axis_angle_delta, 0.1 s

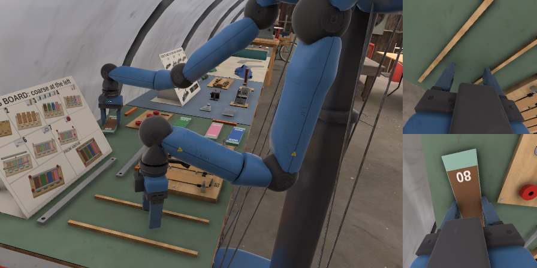R 611 -449 16, 0 0 -100, -100 3 0, 53. L 411 215 35, 1 0 -100, 26 -97 0, 66. Base. Camera 399 867 530, -13 -91 -38, -99 11 9

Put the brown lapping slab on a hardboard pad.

right position: -0.5 0.7 2.9; rotation: 0.13 -0.28 0.95 1.6; gripper: 4.4
left position: 0.0 0.0 0.0
base: 0.0 0.0 0.0
